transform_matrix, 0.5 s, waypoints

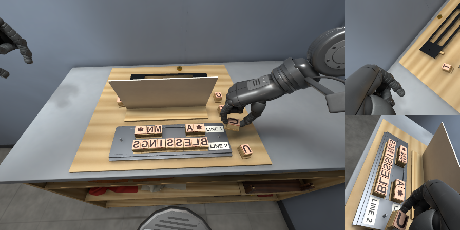R 393 -124 960, -4 -1 -100, 13 99 -1, 14, tips 15 27 124, 15 67 125, 7 44 63, -10 43 56, -22 42 51. L 388 398 1107, 0 0 -100, -98 18 0, 25, tips 15 -19 124, 15 -75 125, 6 -43 74, -9 -40 65, -21 -39 60. Base. Head 7 42. Camera 147 11 1271, 63 9 -77, 12 -99 -2
right matrix: -0.990 0.132 -0.039 0.393 0.133 0.991 -0.010 -0.124 0.038 -0.015 -0.999 0.960; gripper: 0.014; thumb: 0.015 0.027 0.124; index: 0.015 0.067 0.125; middle: 0.007 0.044 0.063; ring: -0.010 0.043 0.056; little: -0.022 0.042 0.051
left matrix: -0.176 -0.984 -0.001 0.388 -0.984 0.176 -0.001 0.398 0.001 0.001 -1.000 1.107; gripper: 0.025; thumb: 0.015 -0.019 0.124; index: 0.015 -0.075 0.125; middle: 0.006 -0.043 0.074; ring: -0.009 -0.040 0.065; little: -0.021 -0.039 0.060
base: 0.000 0.000 0.000
head: 0.120 0.739

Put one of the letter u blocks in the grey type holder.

right matrix: -0.743 0.662 -0.099 0.381 0.667 0.745 -0.016 -0.055 0.063 -0.078 -0.995 0.963; gripper: 0.000; thumb: 0.016 0.038 0.122; index: 0.017 0.057 0.123; middle: 0.007 0.045 0.063; little: -0.021 0.041 0.052
left matrix: -0.176 -0.984 -0.001 0.388 -0.984 0.176 -0.001 0.398 0.002 0.001 -1.000 1.106; thumb: 0.015 -0.018 0.124
